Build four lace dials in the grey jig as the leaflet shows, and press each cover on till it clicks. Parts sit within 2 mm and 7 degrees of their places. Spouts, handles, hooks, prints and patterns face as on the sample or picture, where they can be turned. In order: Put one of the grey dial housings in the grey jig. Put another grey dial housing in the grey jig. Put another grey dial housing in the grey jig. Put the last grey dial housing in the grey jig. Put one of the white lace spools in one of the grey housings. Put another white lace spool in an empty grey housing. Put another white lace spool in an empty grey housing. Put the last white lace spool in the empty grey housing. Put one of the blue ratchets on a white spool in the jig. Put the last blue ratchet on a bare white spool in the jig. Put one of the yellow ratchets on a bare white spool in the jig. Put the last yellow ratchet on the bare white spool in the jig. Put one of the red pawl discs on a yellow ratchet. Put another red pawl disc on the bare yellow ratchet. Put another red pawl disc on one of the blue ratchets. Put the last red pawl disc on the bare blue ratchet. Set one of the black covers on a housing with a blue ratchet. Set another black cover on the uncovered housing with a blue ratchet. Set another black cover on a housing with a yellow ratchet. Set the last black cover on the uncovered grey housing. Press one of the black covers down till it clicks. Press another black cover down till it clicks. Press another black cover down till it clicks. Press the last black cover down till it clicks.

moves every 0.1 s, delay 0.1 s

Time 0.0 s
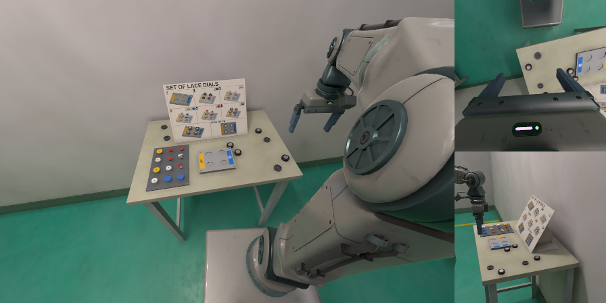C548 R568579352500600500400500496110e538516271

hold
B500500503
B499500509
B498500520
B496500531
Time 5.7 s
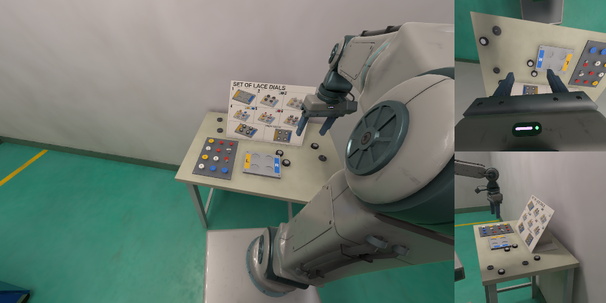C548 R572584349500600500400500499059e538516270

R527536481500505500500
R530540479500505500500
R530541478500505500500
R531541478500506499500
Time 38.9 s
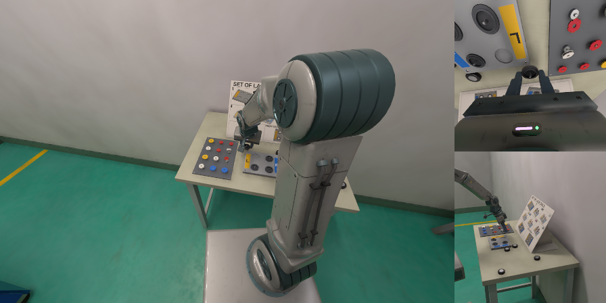C548 R528630380507594534403499524035e531519293

R519510483500497500500
R510511492500498500500
R503509498
R500506501
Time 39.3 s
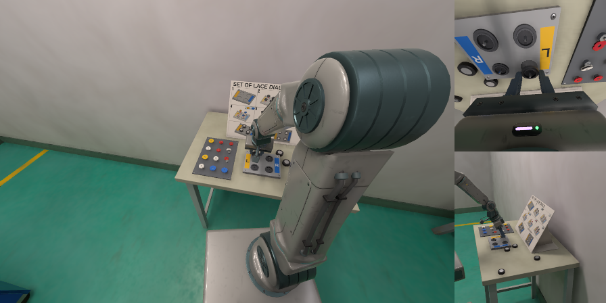C548 R535634374506594534402500520035e533518292

hold
hold
R500500500
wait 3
R500502500
R500504500
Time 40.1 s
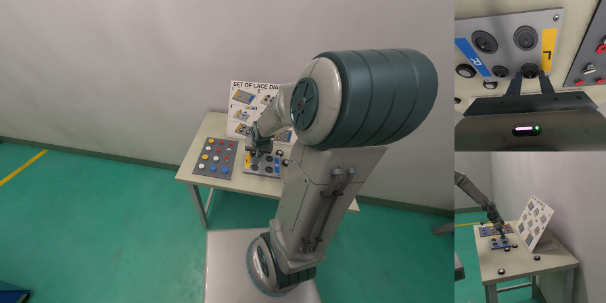C548 R535635374507594534402500520035e533518293

R501505500
R501504499
hold
R500501500
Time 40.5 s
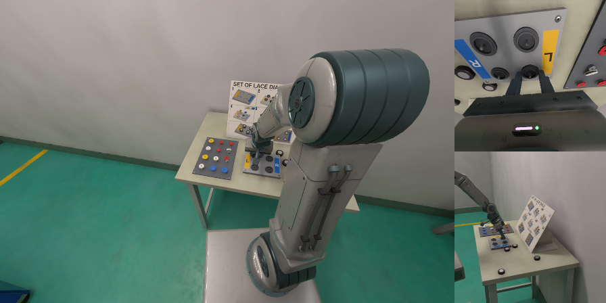C548 R535637374507594533402500520035e532519294

hold
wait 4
R500500500500500500510
hold
hold
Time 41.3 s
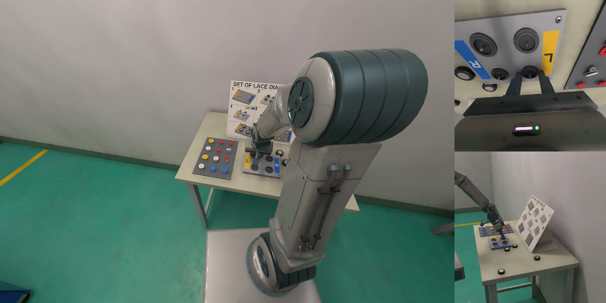C548 R535637374507594533402500520045e532519294

hold
R500498500
R500495500
R497491501498499500500
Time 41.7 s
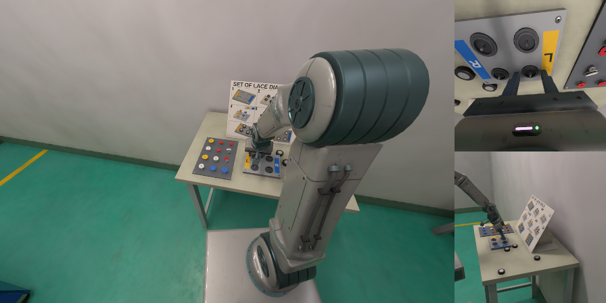C548 R535636374507594533402500520045e533519293

R492487503494498500500
R486487506490497501500
R480491508485496501500
R475494509482495501500
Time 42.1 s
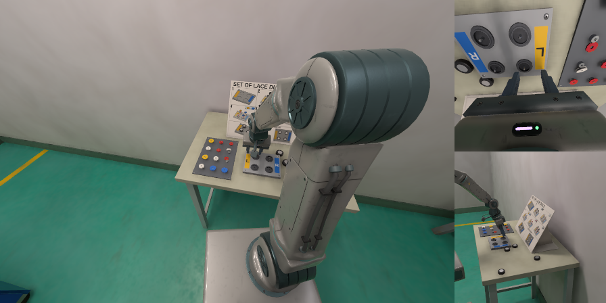C548 R530631376505598521401501516045e532519296

R472497510481494501500
R473499509481494501500
R473501509481494501500
R474501509481495501500
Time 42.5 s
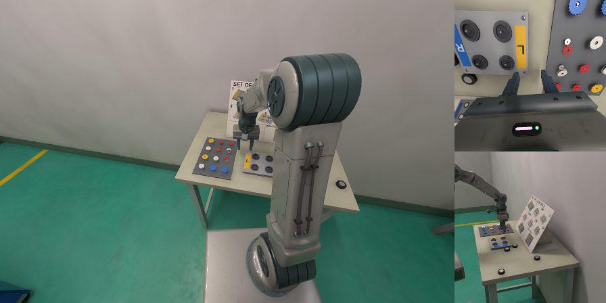C548 R519630380503600494400503507045e528525311

R473501509481495502500
R474502509482495502500
R474503509482494501500
R476505508483495501500
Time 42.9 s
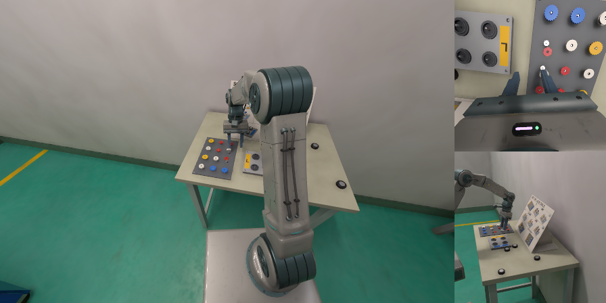C548 R508630384502595468400501498045e523536327

R482508506487496501500
R489508503492498501500
R495506501497499500500
R499505500
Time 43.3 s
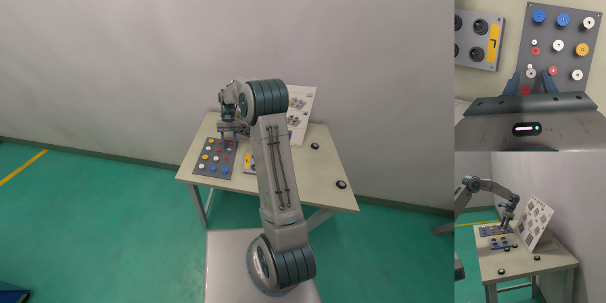C548 R502633386503589455400500494045e520544336

R501503500500500500500
hold
hold
hold
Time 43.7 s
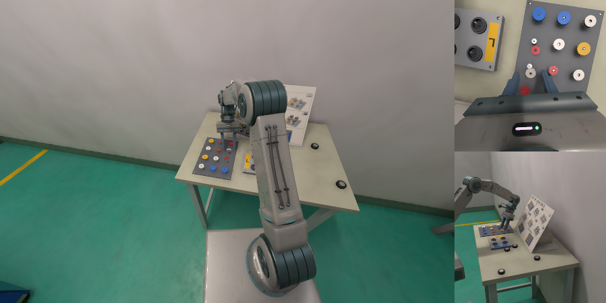C548 R503634386503589455400500494045e520544336

R500500500
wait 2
R500503499502500500491
R500505499503499500500
R500506499504499500500
R500506499504499501500
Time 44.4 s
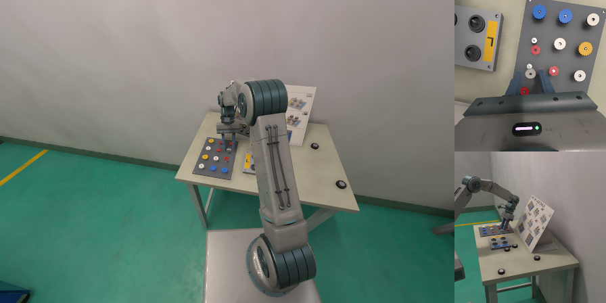C548 R502636386503591458400500493036e520543335

R500504498504499501500
R500502499504499500500
R500500500503500500500
hold
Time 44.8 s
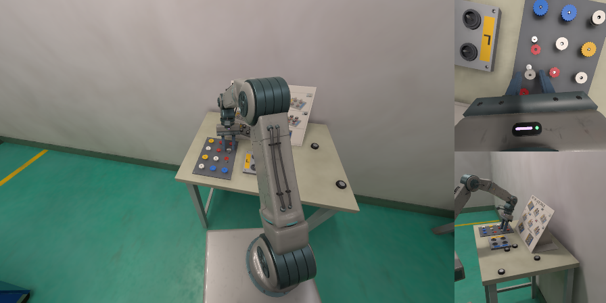C548 R502637385503593463400500492036e520541333

hold
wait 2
R501501500
hold
hold
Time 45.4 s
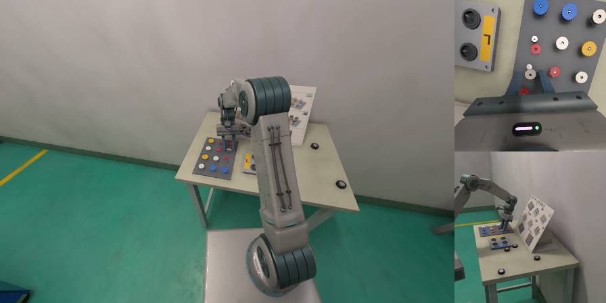C548 R503637385503593463400500492036e521541333

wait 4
R500500500500500500482
hold
hold
hold
R500496500
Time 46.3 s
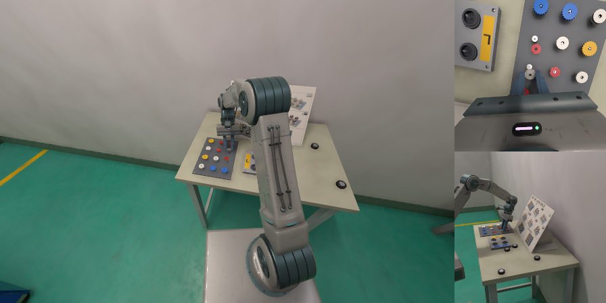C548 R503637385503593463400500492022e521541333

R500489500
R506483498502501500500
R517480494506504500500
R531482489510507499500
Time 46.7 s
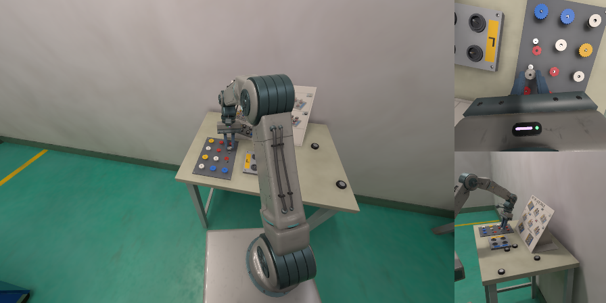C548 R506632384502594467400500495022e523537328

R541488485513510499500
R547494483515511499500
R549498482516512499500
R545501483515511499500
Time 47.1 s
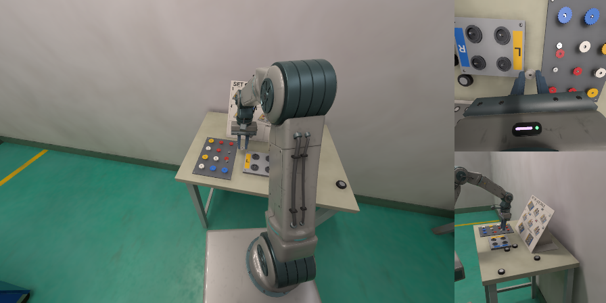C548 R524629378500599487401501510022e530525311

R537504486512509499500
R526506491508506499500
R512508496
R504507499501501500500
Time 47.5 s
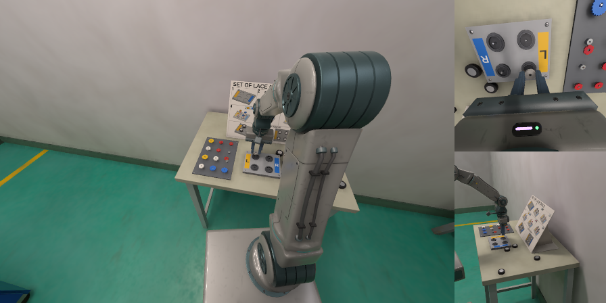C548 R535631373500600500402500520022e534521303

R501505500
R500502500
hold
hold
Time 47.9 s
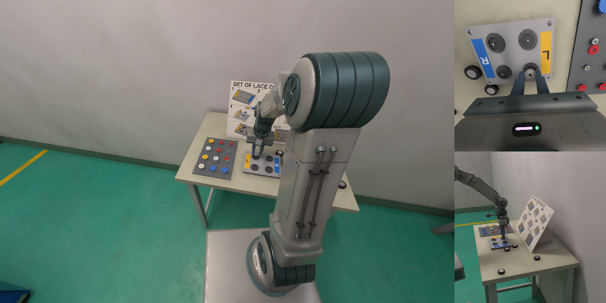C548 R535632373500600500402500520022e534522303

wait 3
R500502500501500500500
R500504500502500499500
R500506500
R500507500502500499500
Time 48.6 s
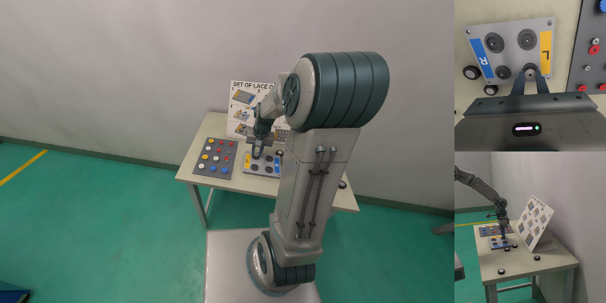C548 R535633373501600501402500520022e533522303

R500507500
R500505499502499500500
hold
R501501500502500499500
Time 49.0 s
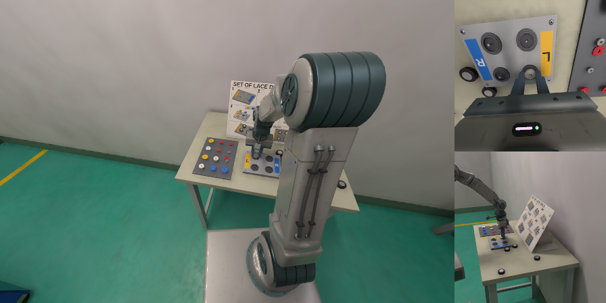C548 R535636373501600504402500519022e533522304

R500501500
hold
hold
hold
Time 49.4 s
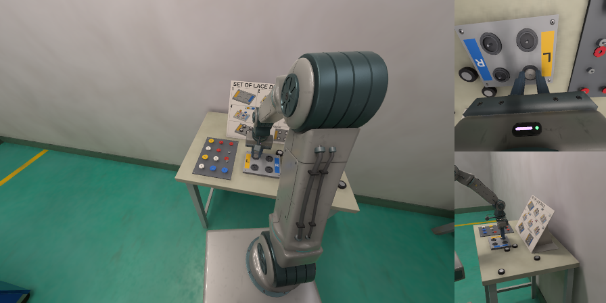C548 R535636373502600505402501520022e533522303

hold
R500500500500500500515
hold
hold
hold
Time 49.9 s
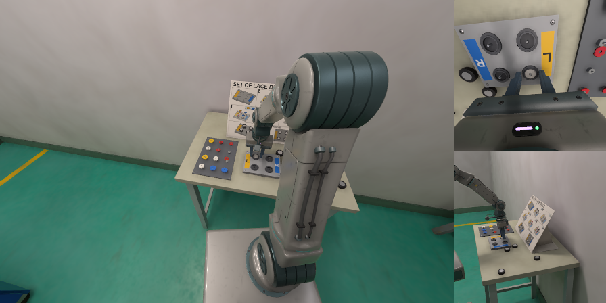C548 R535636373502600505402501520037e533522303

R500496500
R498490500
R490485499499500500500
R477484498
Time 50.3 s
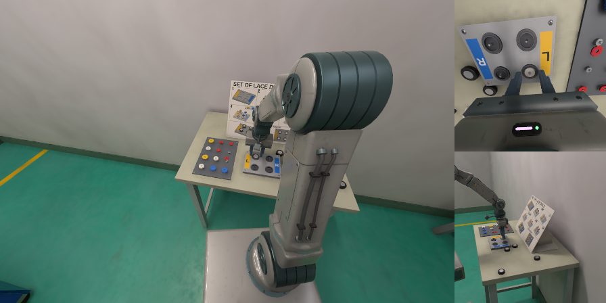C548 R534633373502600505402501520037e533521301

R463488498499500501500
R453493497499500501500
R448498496498500501500
R447500496
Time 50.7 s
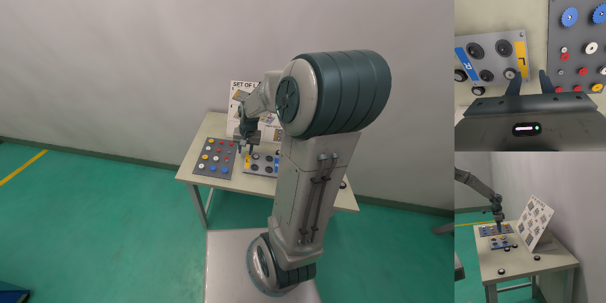C548 R516629372501600503402501520037e529521300

R447500496499500501500
R447501495498500501500
R451502496
R459505497
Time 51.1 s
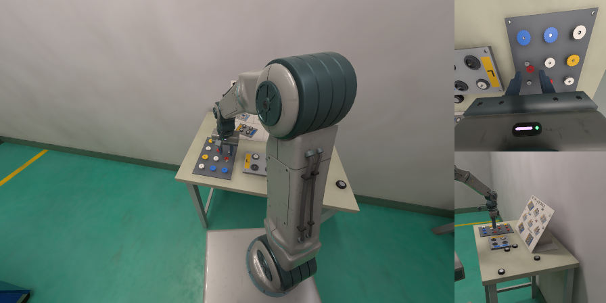C548 R494630370501600501402500520037e522523303

R472507498
R486508499
R497508500
R500505500
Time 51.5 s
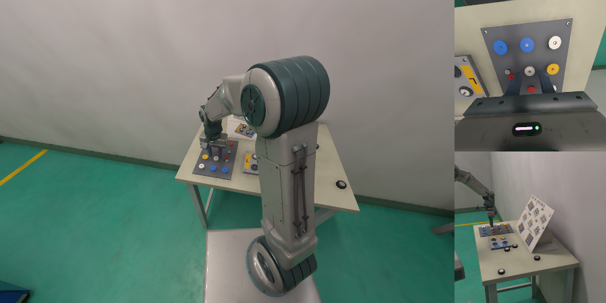C548 R487633370500600501402500520037e519524306

hold
R500500500499500500500
hold
hold
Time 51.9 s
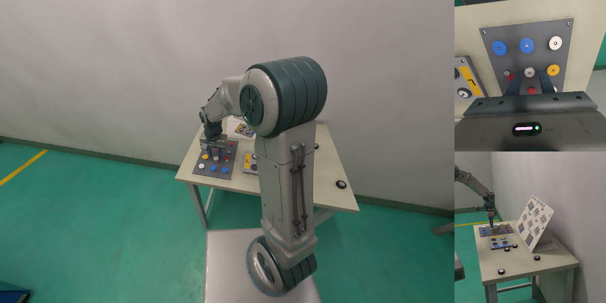C548 R487633370500600500402500520037e519524306

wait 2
R501503500
R502506500
R502507501
R501506501
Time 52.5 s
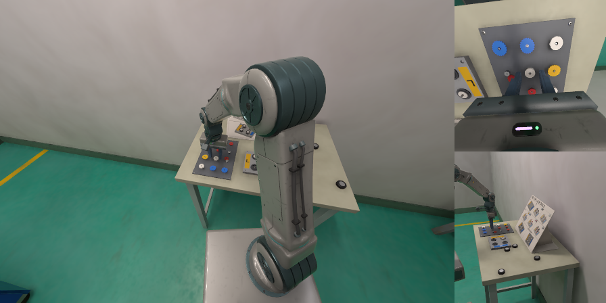C548 R487635370500600500402500520037e518525307

R500504500
hold
hold
R500500500
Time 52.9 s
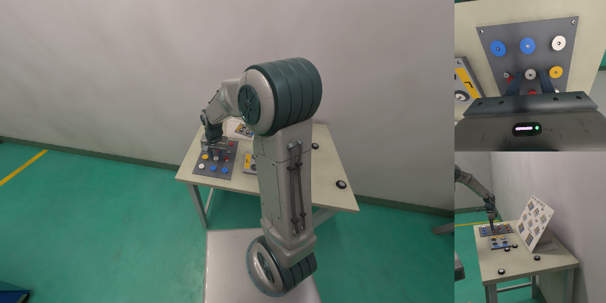C548 R487636370500600500402500520037e518525308

hold
hold
hold
R500500500500500500481
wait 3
R501496500
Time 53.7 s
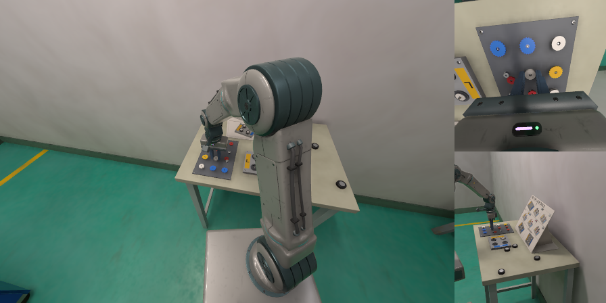C548 R487636370500600500402500520022e518525308

R501490500
R508484498
R520482495
R534484491
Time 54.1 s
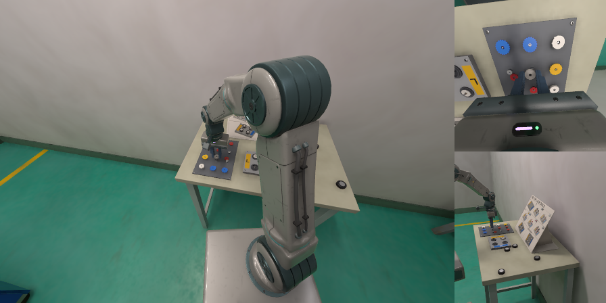C548 R491631369500600500402500520022e521523304

R544490488
R548496486
R550499486
R550500486500500500500
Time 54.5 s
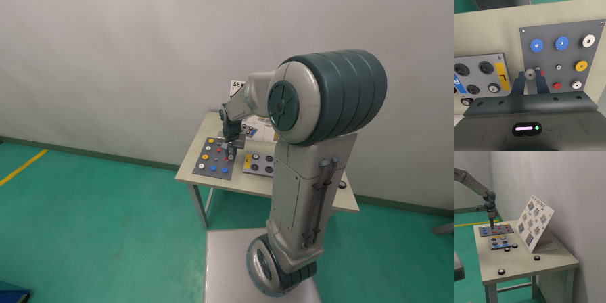C548 R510628364500600500402500520022e529519295

R550500486
R546502487
R539504489
R527507493
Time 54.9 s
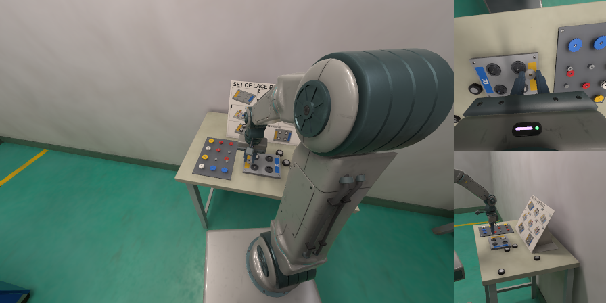C548 R528629358500600500402500520022e534518289

R513508497
R504508499
R500505500
R500502500
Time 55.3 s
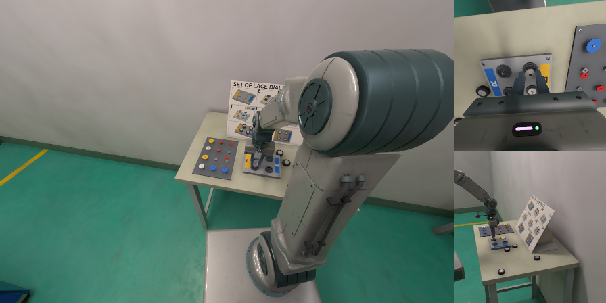C548 R532632357500600500402500520022e534518290

hold
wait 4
R500503500
R500505500
R500507500
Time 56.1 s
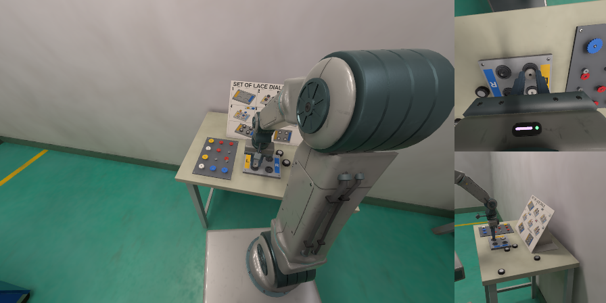C548 R532633357500600500402500520022e534518291

R500507500
R500507500
R500505500
R500504500
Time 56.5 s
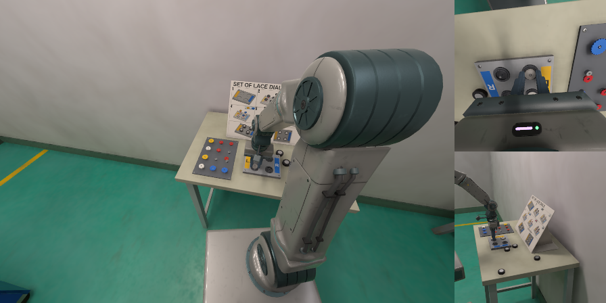C548 R532636357500600500402500520022e534518293

hold
hold
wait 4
R500501500500500500514
hold
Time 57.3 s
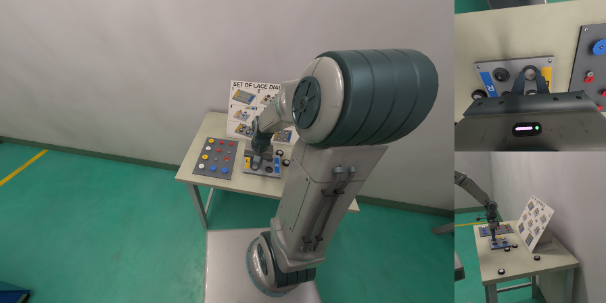C548 R532636357500600500402500520027e534519293

hold
hold
R499496500
R498489501
